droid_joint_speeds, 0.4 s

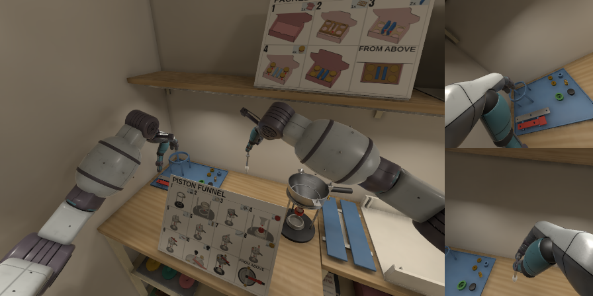R joints 79 35 -63 104 39 -81 91, 786 -42 310, 19 38 -90, 92 -39 3, 0, tips 21 47 153, 24 71 155, 9 55 83. L joints 52 36 -21 97 34 -89 18, 779 331 227, 0 6 -100, -100 3 1, 119, tips 22 30 142, 30 -146 143, 5 -146 144. Torso joints 553. Base. Camera 138 9 696, 85 9 -52, 10 -99 0

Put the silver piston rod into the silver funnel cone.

[0.04, 0.35, 0.16, 0.46, 0.21, -0.23, 0.10, 1.00, 0.000, 0.000, 0.000, 0.000, 0.000, 0.000, 0.000, 0.000, 0.000, 0.01, 0.00, 0.00, 0.01, 0.00, -0.01, 0.00, 0.00, 0.000, 0.000, 0.000, 0.000, 0.000, 0.000, 0.000, 0.000, 0.000, -0.002, 0.000, 0.000, 0.000]
